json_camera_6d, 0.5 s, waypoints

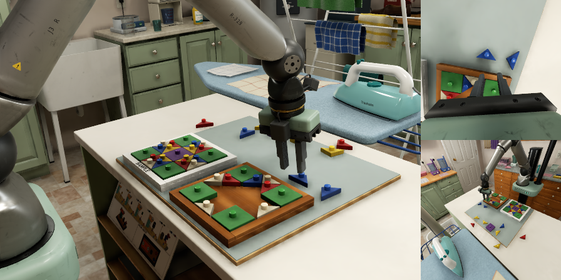R 169 50 849, 17 88 45, 77 17 -61, 28. Base. Camera 473, -7 -92 -40
{"arm": {"position": [0.169, 0.050, 0.849], "rotation": [0.611, -0.450, 0.652, 0.774, 0.165, -0.611], "gripper": 0.028}, "base": [0.000, 0.000, 0.000]}

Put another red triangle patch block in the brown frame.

{"arm": {"position": [0.287, -0.020, 0.995], "rotation": [0.847, -0.483, 0.220, 0.399, 0.305, -0.865], "gripper": 0.028}, "base": [0.000, 0.000, 0.000]}
